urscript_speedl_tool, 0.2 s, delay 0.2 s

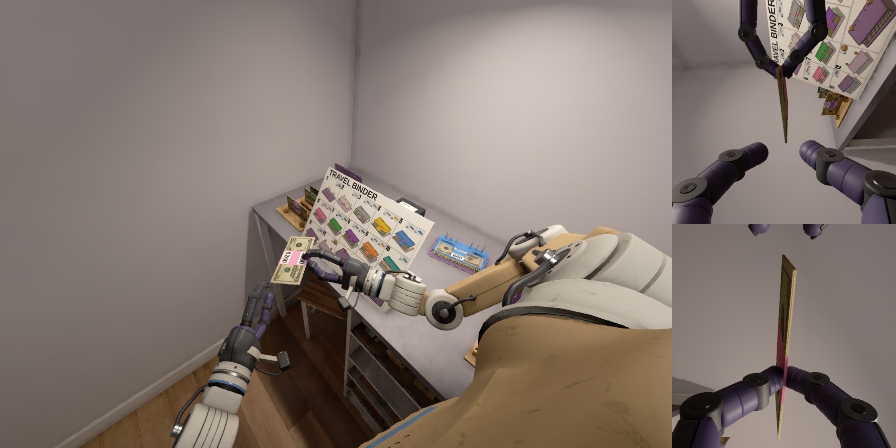R -67 440 409, -91 -3 40, 3 -100 0, 0, tips 0 -6 144, 0 5 146. L -143 440 314, 14 0 99, 0 100 0, 23, tips 0 20 146, 0 -20 147. Base. Head -40 39. Camera 670, 0 63 78, 100 0 0

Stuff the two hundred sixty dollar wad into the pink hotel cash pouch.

speedl(in_tool([0.000, 0.000, 0.000, 0.00, 0.00, 0.00]), a=5) # right
rq_move(255) # right
set_thumb([0.000, 0.000, 0.000]) # right
set_index([0.000, 0.000, 0.000]) # right
speedl(in_tool([0.005, 0.003, 0.008, -0.09, -0.01, -0.15]), a=5) # left
rq_move(208) # left
set_thumb([0.000, 0.000, 0.000]) # left
set_index([0.000, 0.000, 0.000]) # left
set_base([0.000, 0.000, 0.00])
set_head([0.00, 0.00])
